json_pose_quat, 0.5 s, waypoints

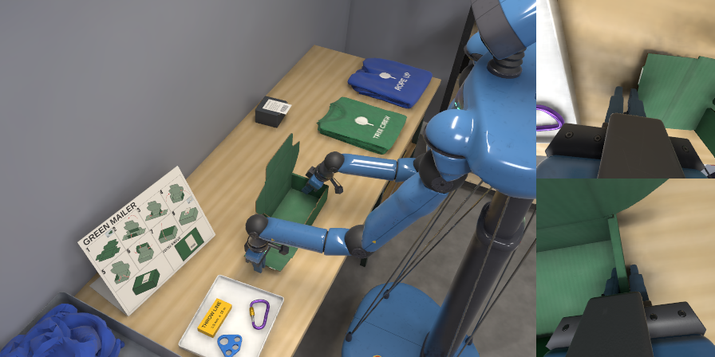R 552 -116 806, 46 -8 -88, 1 -100 9, 17. L 540 299 801, 0 -5 -100, 1 -100 5, 12. Base. Camera 37 1213 2230, 33 -64 -70, -88 -47 1
{"right": {"position": [0.552, -0.116, 0.806], "rotation": [0.043, 0.970, 0.015, 0.237], "gripper": 0.017}, "left": {"position": [0.540, 0.299, 0.801], "rotation": [0.027, 1.000, 0.003, 0.001], "gripper": 0.012}, "base": [0.000, 0.000, 0.000]}

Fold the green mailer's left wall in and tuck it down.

{"right": {"position": [0.551, -0.116, 0.795], "rotation": [0.058, 0.967, 0.019, 0.248], "gripper": 0.012}, "left": {"position": [0.544, 0.263, 0.857], "rotation": [0.129, 0.989, 0.014, 0.073], "gripper": 0.052}}
